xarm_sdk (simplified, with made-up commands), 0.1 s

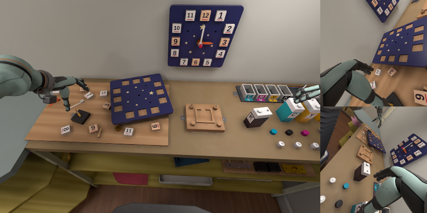R 468 -475 157, 0 0 -100, 41 91 1, 81, tips 13 -10 103, 18 89 104, 3 90 105. L 480 313 142, 0 0 -100, -95 30 0, 81, tips 13 10 103, 18 -89 104, 3 -90 105. Base. Head 3 44. Camera 144 2 542, 61 4 -79, 5 -100 -1
right.set_servo_cartesian([467.7, -474.9, 157.3, 179.7, 0.0, 155.8])
right.set_gripper_position(850)
right.move_thumb(12.7, -10.4, 103.3)
right.move_index(17.8, 89.0, 104.3)
right.move_middle(3.4, 89.7, 105.3)
left.set_servo_cartesian([480.3, 312.8, 142.0, -179.8, 0.2, -107.5])
left.set_gripper_position(850)
left.move_thumb(12.7, 10.3, 103.3)
left.move_index(17.8, -89.0, 104.3)
left.move_middle(3.5, -89.5, 105.2)
base.move(0.0, 0.0, 0.0)
head.move(2.8, 43.9)

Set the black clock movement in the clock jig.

right.set_servo_cartesian([473.5, -473.2, 155.1, 179.9, -0.2, 155.9])
right.move_thumb(12.6, -10.3, 103.3)
right.move_middle(3.4, 89.6, 105.3)
left.set_servo_cartesian([485.4, 313.7, 138.8, -180.0, 0.0, -107.5])
base.move(0.3, 0.0, 0.0)
head.move(2.9, 43.9)
